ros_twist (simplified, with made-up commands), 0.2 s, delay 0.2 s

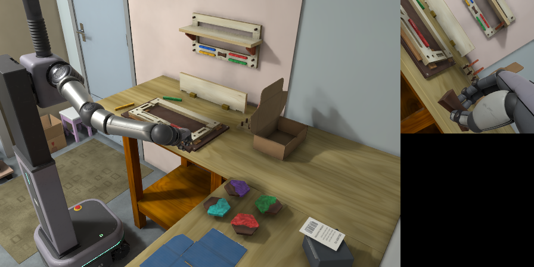R 271 -662 1025, 32 6 -95, 90 30 32, 9, tips 13 28 105, 19 50 105, 6 49 106, -8 36 47. Base. Camera -401 -1456 1728, 58 62 -53, 73 -68 1

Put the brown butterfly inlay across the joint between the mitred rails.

twist: {linear: {x: 0.017, y: -0.028, z: -0.008}, angular: {x: 0.01, y: 0.01, z: 0.00}}
gripper: {position: 0.000}
thumb: {thumb_x: 0.000, thumb_y: 0.000, thumb_z: 0.000}
index: {index_x: 0.000, index_y: 0.000, index_z: 0.000}
middle: {middle_x: 0.000, middle_y: 0.000, middle_z: 0.000}
ring: {ring_x: 0.000, ring_y: 0.000, ring_z: 0.000}
cmd_vel: {linear: {x: 0.028, y: 0.243}, angular: {z: -0.16}}
